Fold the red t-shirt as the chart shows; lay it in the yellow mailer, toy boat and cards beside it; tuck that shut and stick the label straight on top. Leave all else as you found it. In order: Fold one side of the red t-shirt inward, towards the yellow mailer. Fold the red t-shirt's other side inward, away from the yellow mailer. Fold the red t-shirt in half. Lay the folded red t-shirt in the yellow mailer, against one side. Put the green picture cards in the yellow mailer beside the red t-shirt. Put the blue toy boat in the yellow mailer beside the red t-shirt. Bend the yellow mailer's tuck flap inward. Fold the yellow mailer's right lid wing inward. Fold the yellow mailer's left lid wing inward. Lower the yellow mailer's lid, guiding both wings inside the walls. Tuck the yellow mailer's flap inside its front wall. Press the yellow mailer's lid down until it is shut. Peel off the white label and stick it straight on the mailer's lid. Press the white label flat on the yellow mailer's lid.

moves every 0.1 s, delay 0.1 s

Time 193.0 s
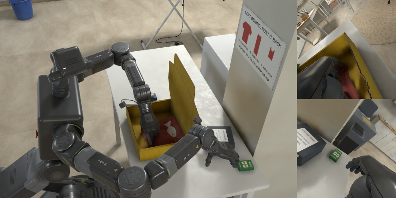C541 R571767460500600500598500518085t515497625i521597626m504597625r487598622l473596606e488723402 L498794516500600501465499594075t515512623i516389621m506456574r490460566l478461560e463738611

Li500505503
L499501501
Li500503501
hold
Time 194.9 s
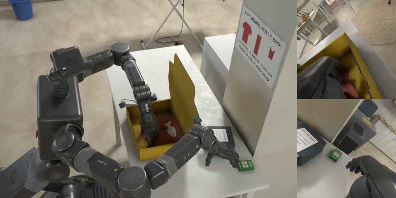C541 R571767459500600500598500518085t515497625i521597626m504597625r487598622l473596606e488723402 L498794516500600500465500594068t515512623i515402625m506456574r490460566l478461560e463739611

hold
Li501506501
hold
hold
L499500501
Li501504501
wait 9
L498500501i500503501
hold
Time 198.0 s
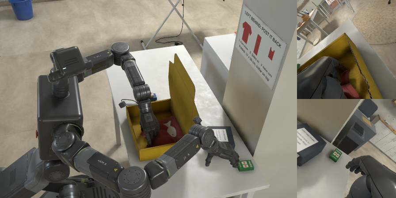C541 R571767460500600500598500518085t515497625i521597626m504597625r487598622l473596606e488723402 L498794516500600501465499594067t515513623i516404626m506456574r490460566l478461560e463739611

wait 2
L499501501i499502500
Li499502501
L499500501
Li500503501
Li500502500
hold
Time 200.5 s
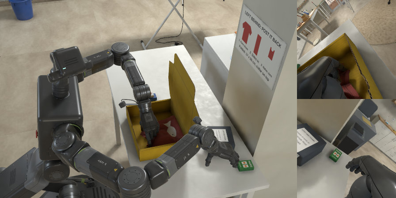C541 R571767460500600500598500518085t515497625i521597626m504597625r487598622l473596606e488723402 L498794516500600501465499594067t515513623i516404626m506456574r490460566l478461560e463739611

hold
hold
Li500499500
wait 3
Li500498499
hold
Li499497499
hold
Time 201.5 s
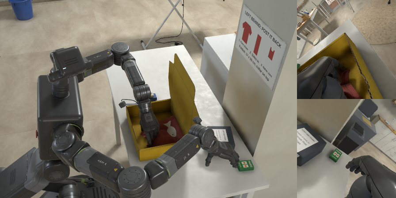C541 R571767460500600500598500518085t515497625i521597626m504597625r487598622l473596606e488723402 L498794516500600501465499594068t515513623i515403626m506456574r490460566l478461560e463739611

hold
Li501500500
hold
Li501501500
hold
L498500500i500502500
Li500502501
Li500503501
L499500499i501504501
L500500498i501504501
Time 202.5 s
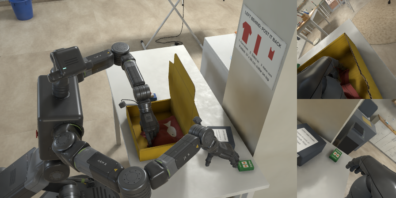C541 R571767460500600500598500518085t515497625i521597626m504597625r487598622l473596606e488723402 L498794516500600501465499594068t515513623i515402626m506456574r490460566l478461560e463739611

L501500498
L501500498
L500500497
L500500497i501500500
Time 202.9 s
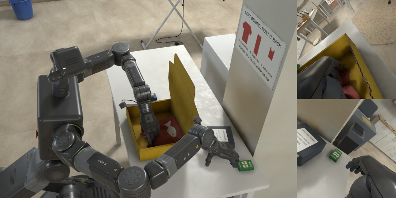C541 R571767460500600500598500518085t515497625i521597626m504597625r487598622l473596606e488723402 L498794515500600501465499594066t515513623i515407626m506456574r490460566l478461560e464739610

L501500497i501499500
L501499498i501498500
Li500497499
hold
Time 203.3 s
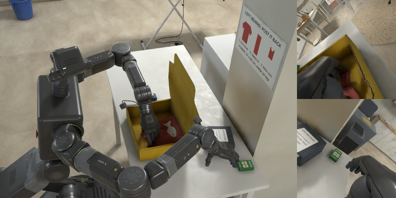C541 R571767460500600500598500518085t515497625i521597626m504597625r487598622l473596606e488723402 L499794513500600501465499594066t515513623i516407627m506456574r490460566l478461560e465739609

L499500500i500497499
hold
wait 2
Li500500501
hold
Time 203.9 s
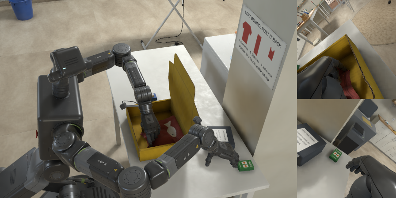C541 R571767460500600500598500518085t515497625i521597626m504597625r487598622l473596606e488723402 L499794513500600501465499594067t515513623i516404626m506456574r490460566l478461560e465739609

L499496500i500501500
L499490500
L499486500i500499499
L499484501i499492498
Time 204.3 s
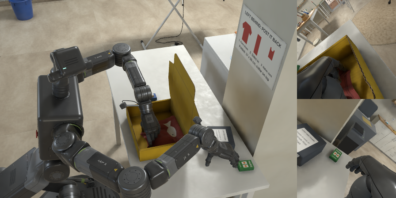C541 R571767460500600500598500518085t515497625i521597626m504597625r487598622l473596606e488723402 L499792513500600501465499594067t515513623i516405626m506456574r490460566l478461560e465737609

L499483502499499500500i499490498
L499480504499498500500
L500477507499497500500
L501475510500497500500i500499500
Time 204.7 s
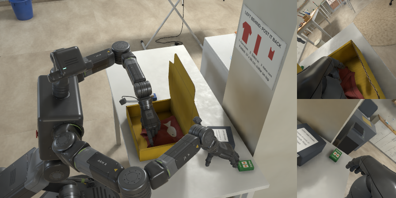C541 R571767460500600500598500518085t515497625i521597626m504597625r487598622l473596606e488723402 L499785514500600500463499593072t515513623i515395624m506456574r490460566l478461560e464734610

L501473513500496500500
L501474516500495500500e491484509
L501476519500492500500
L502478523500488500500
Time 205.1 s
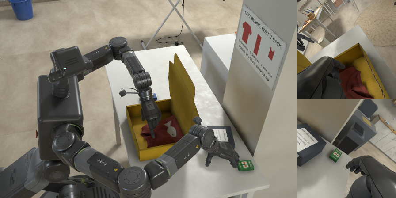C541 R571767460500600500598500518085t515497625i521597626m504597625r487598622l473596606e488724402 L500775519500600500458500591071t515512623i515396624m506456574r490460566l478461560e460728614

L502478527500485500500
L502478531500484500500
L501478533500484500500
L501478533500484500500
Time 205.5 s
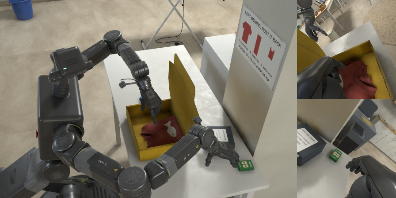C541 R571767460500600500598500518085t515497625i521597626m504597625r487598622l473596606e488723402 L501767530499600500440500580071t515512623i515396624m506456574r490460566l478461560e452724621

L501483525501487500500
L500491513
hold
hold
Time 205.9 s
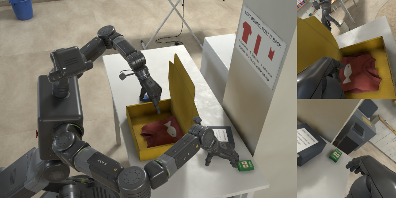C541 R571767460500600500598500518085t515497625i521597626m504597625r487598622l473596606e488724402 L502762538499600501430499571071t515512623i515396624m506456574r490460566l478461560e448721624

hold
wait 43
Lt501499500
Lt519489503i502491496m500500508r500500502
Lt549459496i505480490m498486535r499498521l501500507
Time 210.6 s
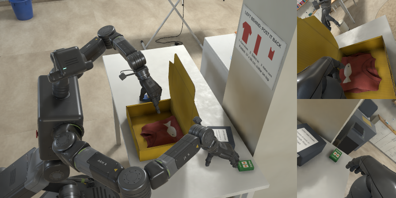C541 R571767460500600500598500518085t515497625i521597626m504597625r487598622l473596606e488724402 L502762538499600501430499571071t515512623i515396624m506456574r490460566l478461560e448721624

Lt560430478i509467479m497441551r496468550l496489532
Lt537411458i509468476m498398524r492416543l486452543
Lt495418454i507478482m500408497r493399510l480423522
Lt479447467i504491491l484432498
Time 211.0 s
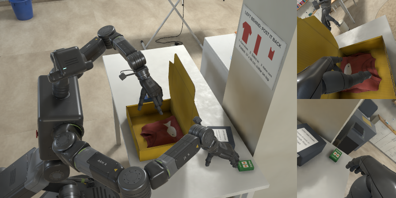C541 R571767460500600500598500518085t515497625i521597626m504597625r487598622l473596606e488724402 L502762538499600501430499571046t579434597i524365606m503381625r484408622l470437602e448721624

Lt486479485m501487489r500470480l491461484
Lt497499501i501504504m500510506r501496496l499488491
Lt496510513i502510509m500559519r502529517l501506504
Lt487516518i502521516m501599491r505583512l510548514
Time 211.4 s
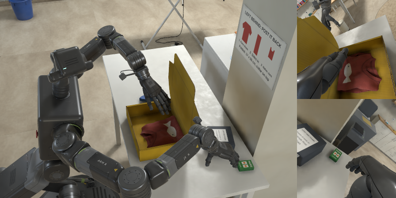C541 R571767460500600500598500518085t515497625i521597626m504597625r487598622l473596606e488724402 L502762538499600501430499571025t562400576i527361603m504359613r483359601l458382590e448721624

Lt476519516i502523516m501591450r507601470l517578490
Lt476515509i501519511r505571442l517568460
Lt484506502i500511505r503526449l513534452
Lt494503501m500501491l506505474
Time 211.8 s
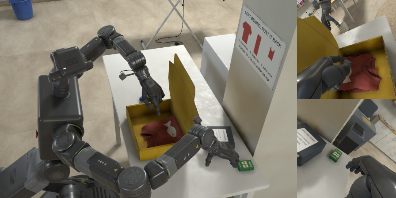C541 R571767460500600500598500518085t515497625i521597626m504597625r487598622l473596606e488724402 L502762538499600501430499571000t536419594i529386620m505460573r490463572l477462572e448721624

Lt499502501i500502501m500500494r500500495l500500492
L501500498500501500500m500499495r500499496l500499497
L509504489500506500500t500502500e512500490
L517507480501511500500
